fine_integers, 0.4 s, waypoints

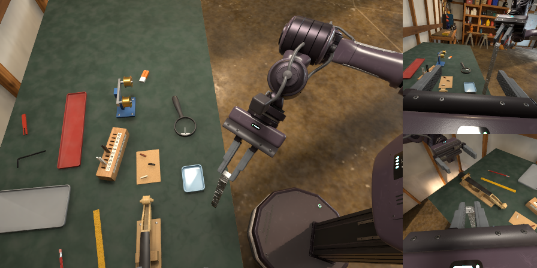R 492 115 320, 25 78 -57, 95 -31 0, 17. L 534 323 277, 31 -95 -7, -95 -31 1, 110. Base. Camera 502 281 774, 13 -45 -89, -95 -32 2
49178,11489,31954,-19325,-14030,-10047,1680,53427,32254,27678,14975,-10752,13859,11000,0,0,0

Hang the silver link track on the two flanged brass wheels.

49301,11290,31938,-19311,-14009,-10051,0,53505,32054,27673,14993,-10769,13858,11000,2844,-3903,313
